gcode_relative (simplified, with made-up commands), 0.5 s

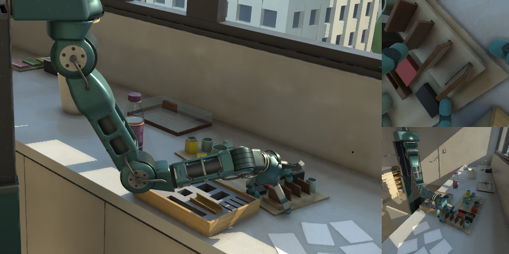R 657 -25 911, 51 24 -83, -75 -35 -56, 109, tips 0 -59 153, 59 34 152, -53 31 152. Base. Camera -145 -1352 1663, 34 87 -35, 94 -34 7

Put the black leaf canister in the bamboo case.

G91 G1 X0.0 Y0.0 Z0.0 A0.0 B0.0 C0.0 S93.7
M100 (index) -10.5 -5.7 1.2
M100 (middle) 21.8 -13.0 4.1
